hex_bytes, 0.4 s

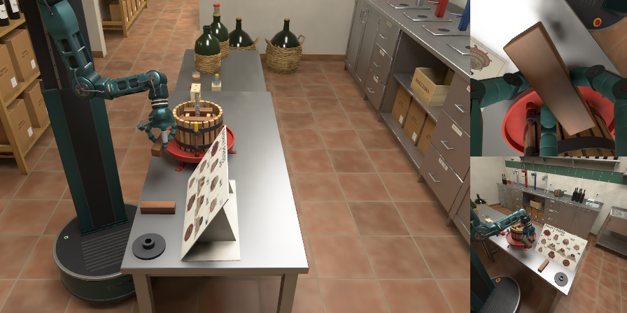R -258 799 1255, -3 99 14, -29 -14 95, 42, tips 0 -27 151, 29 17 152, -24 14 151. Base. Camera 982, 1 57 82, 100 -2 0

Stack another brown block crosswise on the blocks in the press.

660C044DC82A8055F7D11800800800800800800800800800800800800
